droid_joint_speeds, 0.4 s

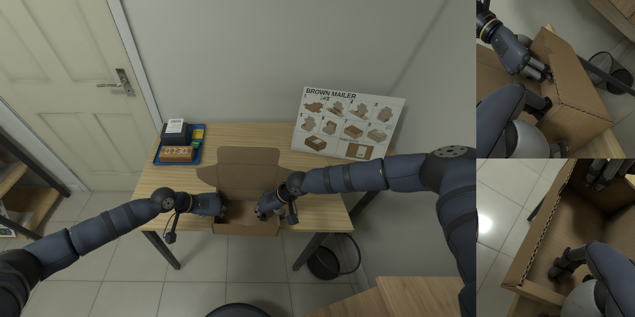R joints 78 32 -123 90 84 -30 -19, 459 -128 26, -2 -27 -96, 19 95 -27, 49, tips 15 16 125, 24 79 126, 6 80 126, -10 40 66, -21 39 59. L joints 32 41 -64 96 -103 36 117, 462 78 47, 31 -14 -94, 1 99 -15, 9, tips 15 -33 124, 23 -56 124, 6 -57 124, -10 -43 55, -22 -42 51. Torso joints 788. Base. Head 0 48. Camera 120 -1 719, 68 0 -74, 0 -100 0

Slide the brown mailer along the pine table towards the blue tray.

[0.00, 0.00, 0.00, -0.01, 0.01, 0.00, -0.01, 0.38, 0.002, -0.004, -0.002, 0.000, 0.002, -0.003, 0.000, 0.000, 0.000, 0.000, 0.000, 0.000, 0.000, 0.000, 0.000, 0.03, -0.05, -0.01, -0.12, 0.13, 0.09, -0.07, 1.00, -0.002, 0.001, 0.000, 0.000, -0.003, 0.002, 0.000, 0.000, 0.003, 0.000, 0.002, 0.004, 0.000, 0.002, 0.003, -0.001, 0.000, 0.000, 0.000, 0.00, 0.00]
